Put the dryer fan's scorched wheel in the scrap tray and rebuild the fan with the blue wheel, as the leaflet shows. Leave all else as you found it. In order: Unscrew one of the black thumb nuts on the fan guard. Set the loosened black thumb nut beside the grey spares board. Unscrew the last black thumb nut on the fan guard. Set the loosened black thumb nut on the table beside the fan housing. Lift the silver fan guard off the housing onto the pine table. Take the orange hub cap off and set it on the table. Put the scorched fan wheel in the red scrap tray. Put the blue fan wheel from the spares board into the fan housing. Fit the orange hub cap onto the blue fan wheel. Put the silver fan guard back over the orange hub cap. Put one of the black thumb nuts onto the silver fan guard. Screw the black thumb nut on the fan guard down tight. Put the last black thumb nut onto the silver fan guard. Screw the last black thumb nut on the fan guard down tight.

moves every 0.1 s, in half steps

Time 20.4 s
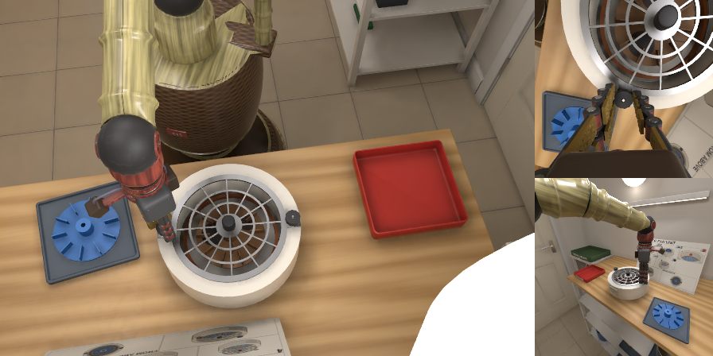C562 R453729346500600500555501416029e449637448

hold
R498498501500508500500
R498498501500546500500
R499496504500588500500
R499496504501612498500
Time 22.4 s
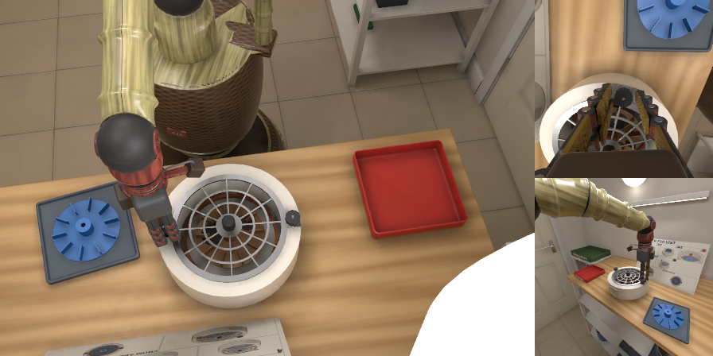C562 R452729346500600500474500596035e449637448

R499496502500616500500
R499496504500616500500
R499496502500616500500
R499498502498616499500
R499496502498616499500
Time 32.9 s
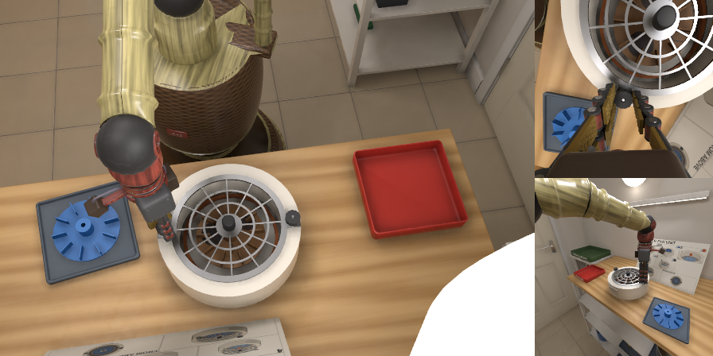C562 R453729346500600501554500416027e449638448

R499496504500500500500
hold
R498498501500508500500
R498498501500546500500
R498496501500588500500
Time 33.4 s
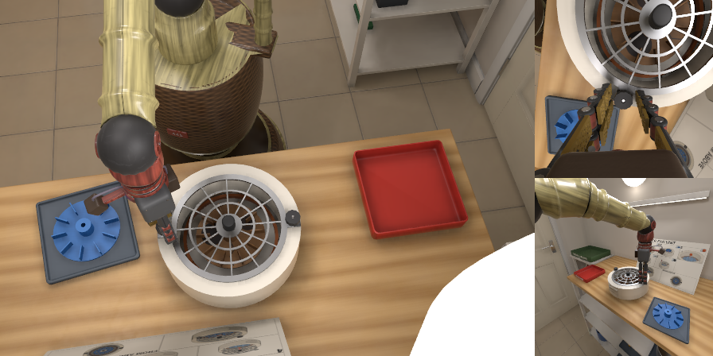C562 R453729346500600501543501410036e449638448

R499496504500612500500
R499496504500616500500
R499496504500616500500
R498496501500616500500
R498496501500616500500
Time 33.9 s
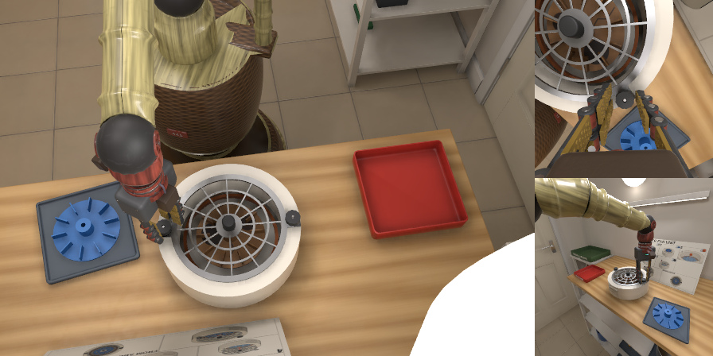C562 R453728346500600501445501416035e449638448

R499496502500616500500
R499496504500616500500
R499496504500616500500
R497498503498616499500
R499498502498616499500
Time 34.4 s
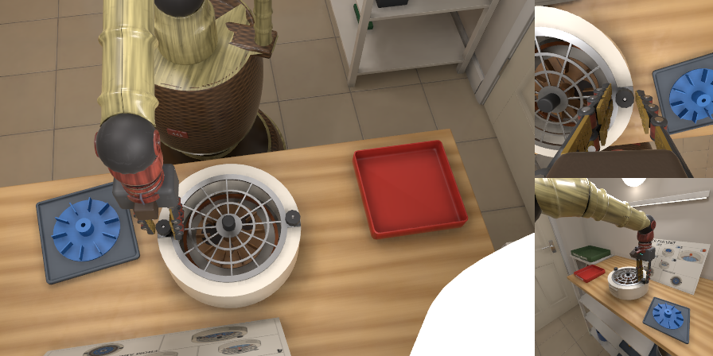C562 R453729346500600500400500505035e449637448

R499496504501616498500
R499496504501616498500
R498498501500616500500
R499498502500616500500
R499496502501616498500
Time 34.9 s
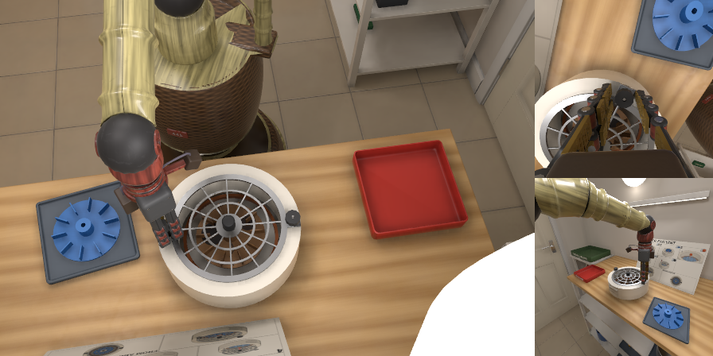C562 R453729346500600500454500589035e449637448

R499496504501616498500
R497496503500616500500
R499496504500616500500
R499496502500616500500
R499496502500616500500
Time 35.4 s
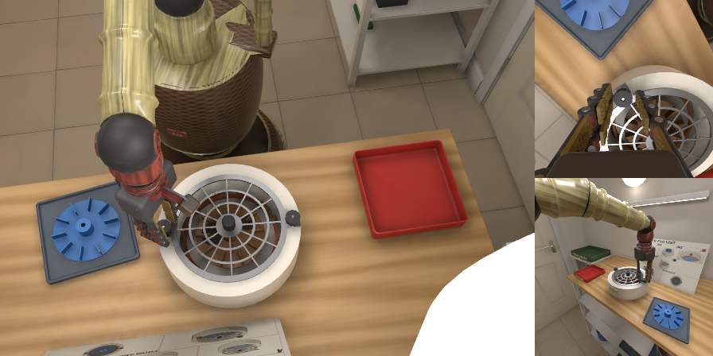C562 R453728346500600500554500584036e449637448

R499496502500614500500
R499496504498606499483
R499496504498568499500
R497496503500530500500
hold
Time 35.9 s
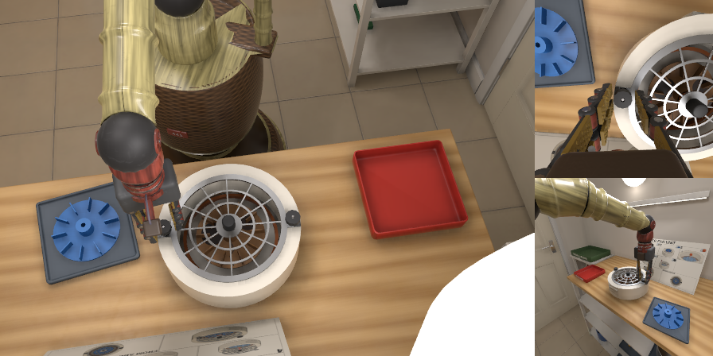C562 R453728346500600500596500527032e449637449

hold
hold
hold
R499498502500500500492
hold
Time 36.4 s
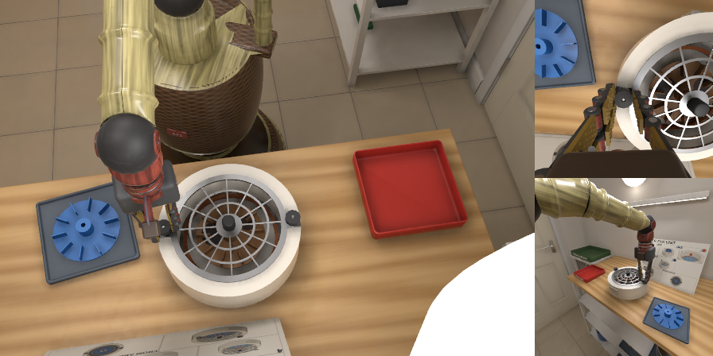C562 R452728346500600500596500526025e449637448

hold
R499498502498454499500
R499498502498406499500
R499498502500384500500
R499498502500384500500
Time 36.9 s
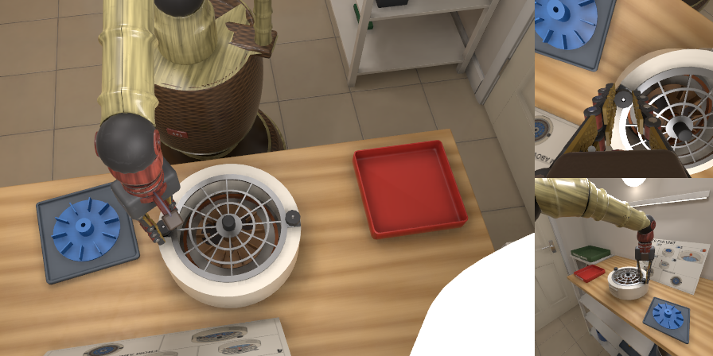C562 R452728346500600500570500571024e449637448

R501498502498386499500
R501496502498384499500
R501496502500384500500
R501496502500384500500
R501496502500384500500
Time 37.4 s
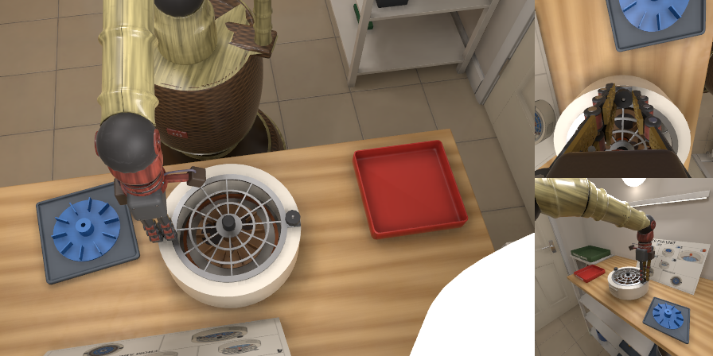C562 R452728346499600500474500597024e449637449

R501496502500384500500
R501496502500384500500
R501496502500384500500
R501496502500384500500
R501496502500384500500
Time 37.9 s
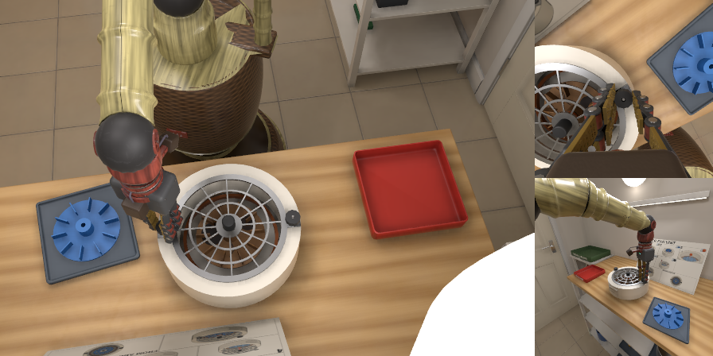C562 R452728346500600500404500526024e449637449

R501496502500384500500
R501496502500384500500
R501496502500384500500
R501496502500384500504
R501496502500384500500
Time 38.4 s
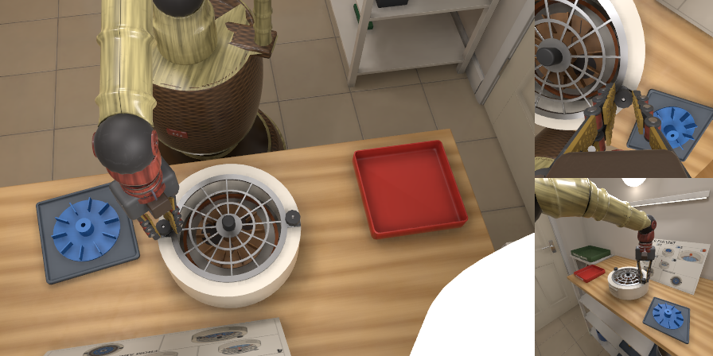C562 R452728346500600500429500430024e448637448

R501496504500384500500
R501496504500384500500
R501496504500386500500
R501496504498386499500
R501496504498384499500
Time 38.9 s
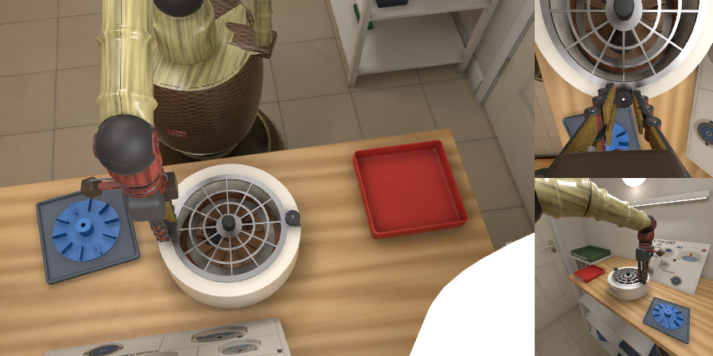C562 R452728346500600501524501403024e449637448

R501496504500384500500
R501496504498384499500
R501496504498384499500
R499496504500392500500
R499494504500430500500
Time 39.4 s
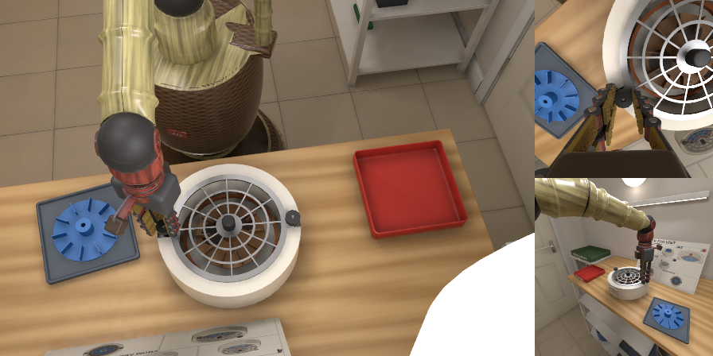C562 R452728346499600500595501470024e449637448

R499490502500472500500
hold
hold
hold
R499490504
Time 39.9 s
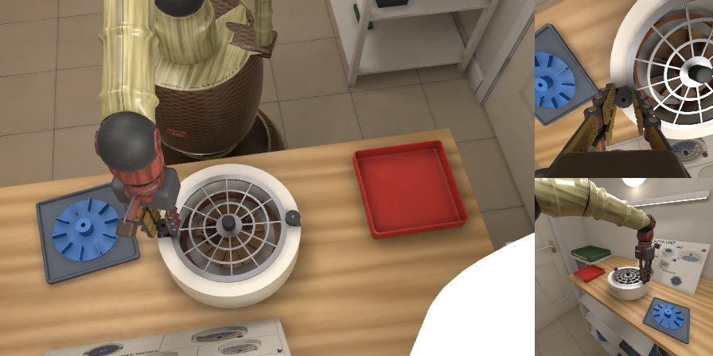C562 R453727346499600500598501482024e449637448

R499480504
R499462504
R498450501
R495448496
R490460486500502500500
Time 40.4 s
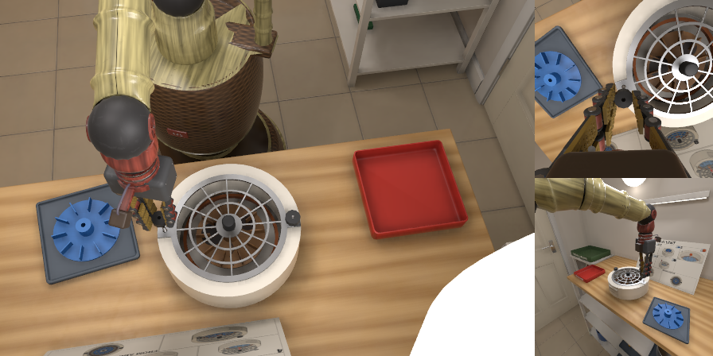C562 R452718345499600500598501482024e449636449

R480490469500504500500
R470522453500506500500
R460554438500506500500
R458568433500506500500
R462576440498506499500
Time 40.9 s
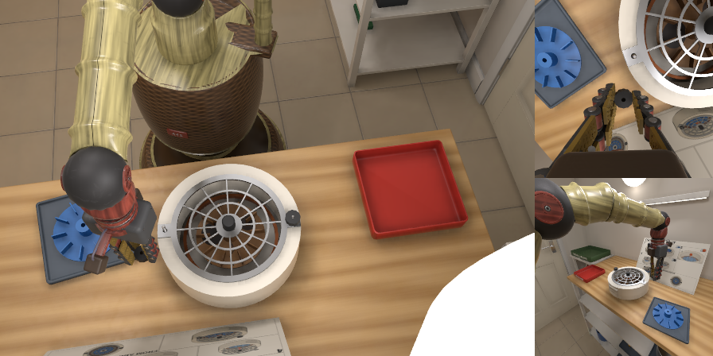C562 R444728331500600502597501477024e446644436

R470576453496506499500
R479576473
R489576488498502501500
R496572499
R499562502
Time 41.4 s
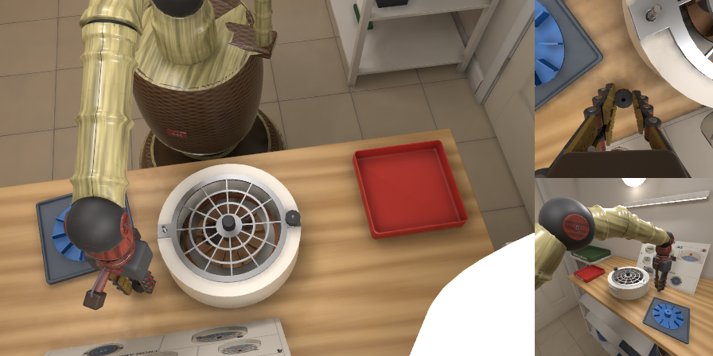C562 R440748325500600500597501474024e444652426

R499540502
R499520502
R499504504
hold
hold
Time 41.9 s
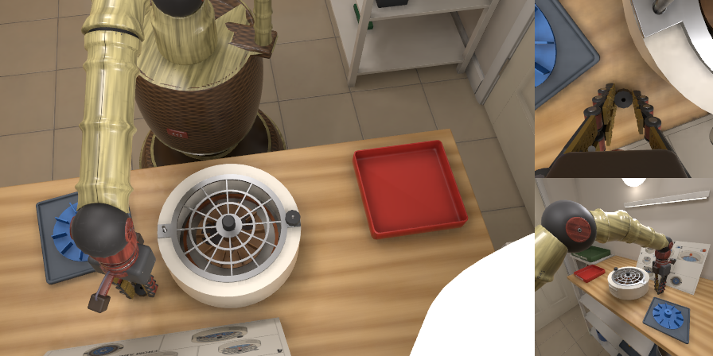C562 R440752325500600500597500474024e444653425

R499498502
hold
hold
hold
R499496502
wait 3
R499496504500500500515
hold
hold
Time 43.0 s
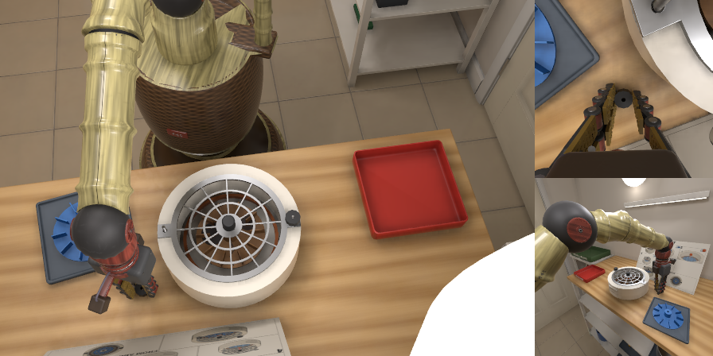C562 R440752324499600500597501474024e444653425

hold
hold
hold
hold
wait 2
R499492504
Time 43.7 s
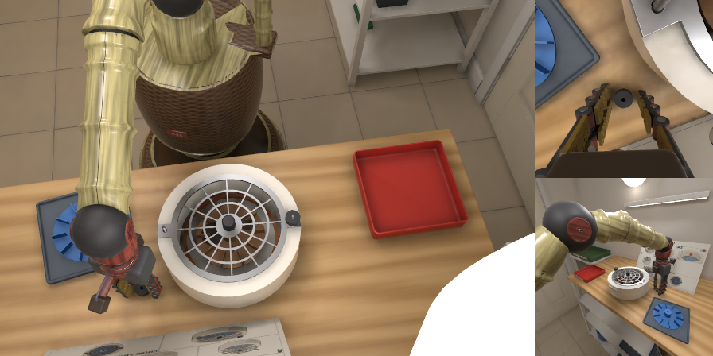C562 R440752324499600500597501474040e444653425

R499482504
R499460504
R499436504
R499418502
R499412502500504500500
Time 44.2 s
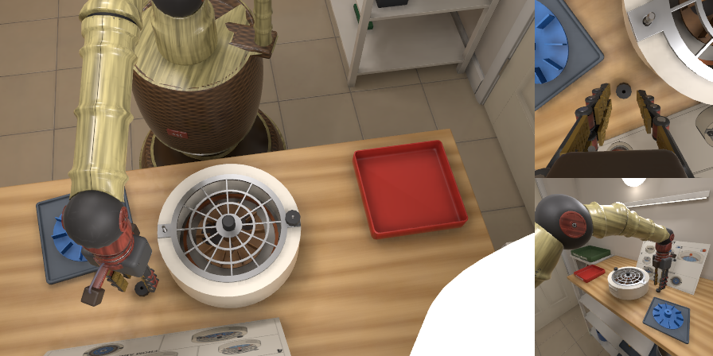C562 R440741325499600500597501474040e444650428

R508422500500518500500
R518438501501536498500
R534458500501562498500
R544474501500586500500
R552486501500600500500
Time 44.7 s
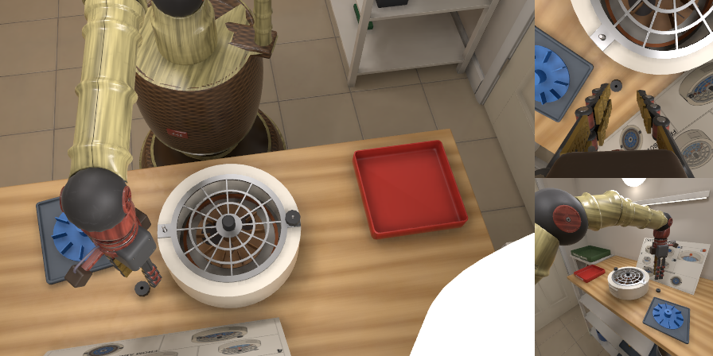C562 R447727324500600500577500437040e447648429

R555490504501608498500
R555492506501610498500
R554492508500610500500
R551492509500610500500
R551492511501610498500
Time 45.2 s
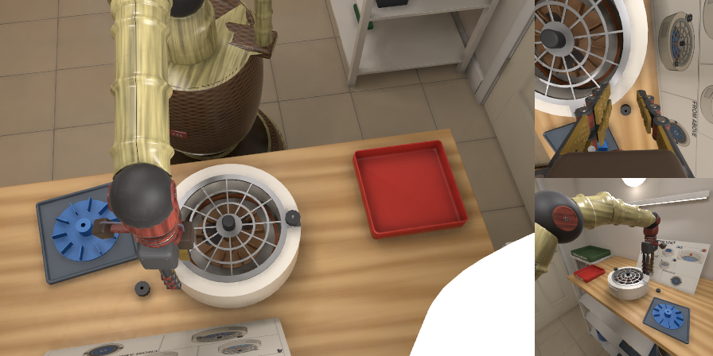C562 R461726325499600500491500400040e453648430

R550492513501610498500
R552492514501610498500
R552490516500610500500
R551490518500610500500
R549492519501610498500
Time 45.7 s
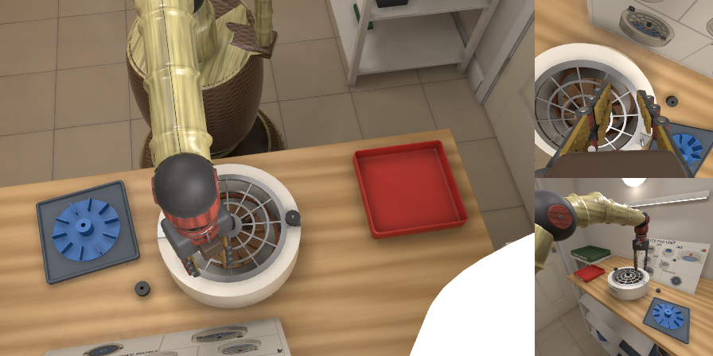C562 R475724328499600500412500453040e458647432

R548492521499612498500
R547490523501612498500
R546490527501610498500
R546492527501610498500
R546492529500610500500
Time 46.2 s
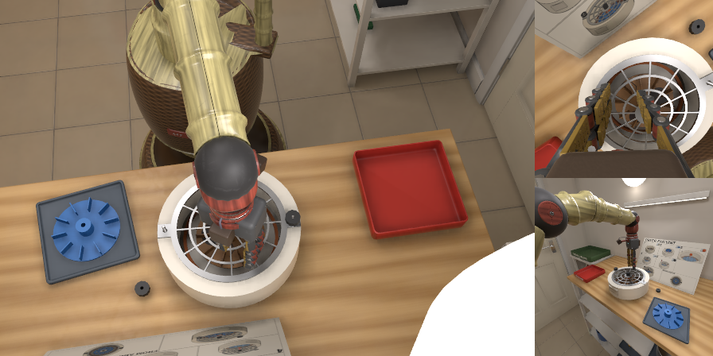C562 R488723334500600500413500549040e462645436

R545490530500610500500
R544492532501610498500
R544492532501610498500
R542490534501610498500
R543490536501610498500
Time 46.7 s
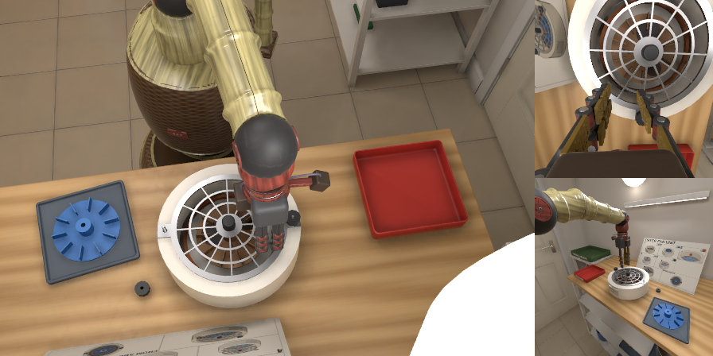C562 R500722341500600500493500600040e466642441

R543492538501610498500
R541492538500604500500
R535492536500596500500
R526494531501576498500
R516494522501552498500
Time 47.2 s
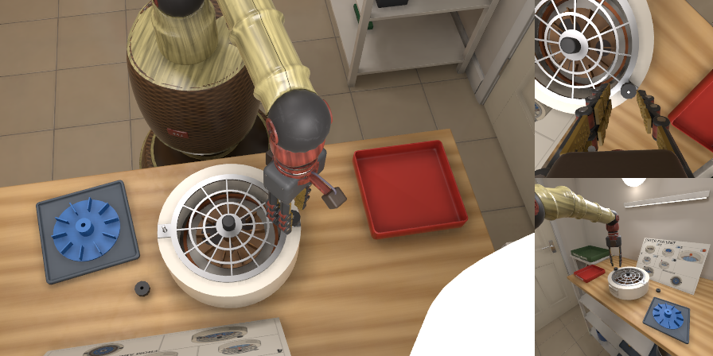C562 R510721350499600500572501569040e469640446

R509492511500528500500
hold
hold
hold
R497496503
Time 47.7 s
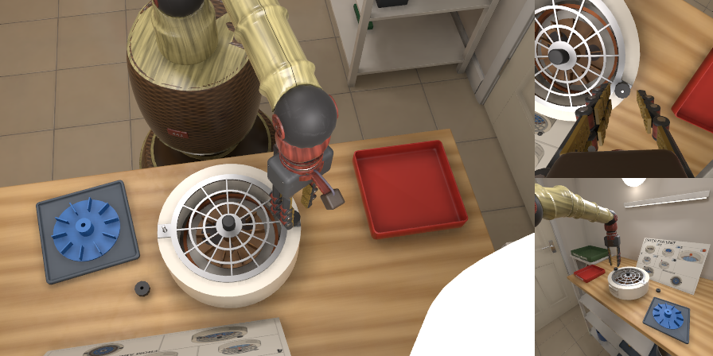C562 R511721351499600500580501560040e469640447

hold
hold
R499496504
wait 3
R497506503
R497516503501502498500
R497526503
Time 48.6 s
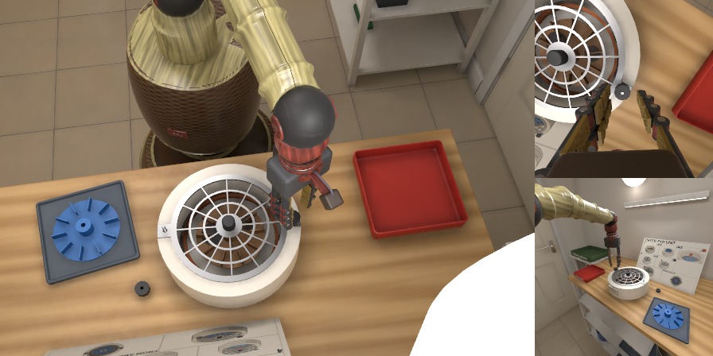C562 R511722351500600500580500560040e469640447

R497532503
R499528502500498500500
R499516502498496499479
R499504502498498499500
R499498504500502500500
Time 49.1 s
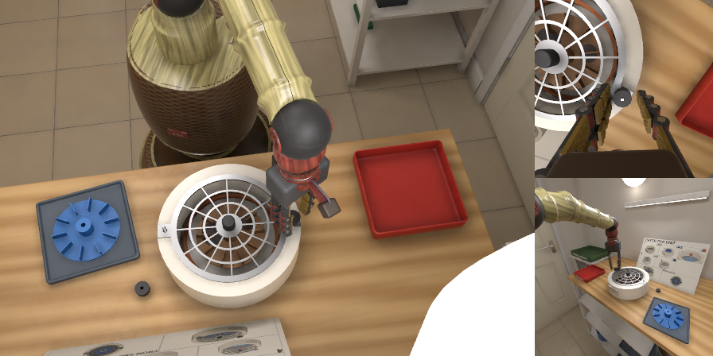C562 R511729351500600500580500560040e469641446

hold
hold
hold
R500496506
R500496506
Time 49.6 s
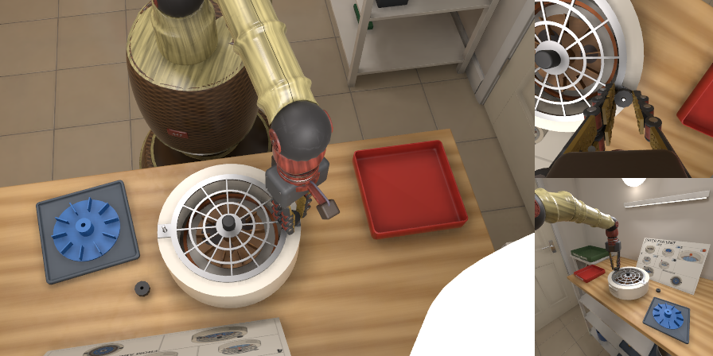C562 R510729351500600500580500560025e469641446

hold
R500496506501500498492
hold
hold
R500496506500454500500
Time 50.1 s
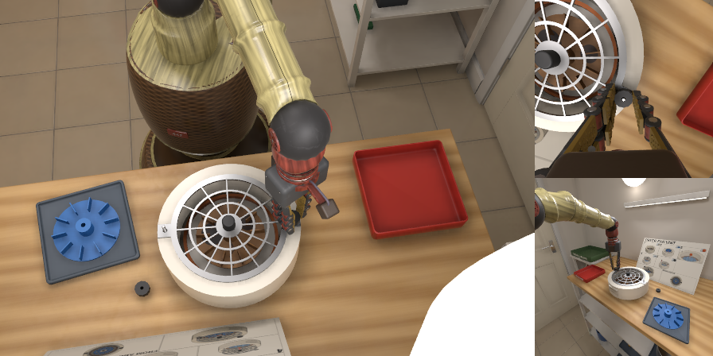C562 R510729351500600500580500560025e469641446

R500496506500408500500
R500496506500384500500
R500496506500382500500
R500496506500382500500
R500496506500382500500
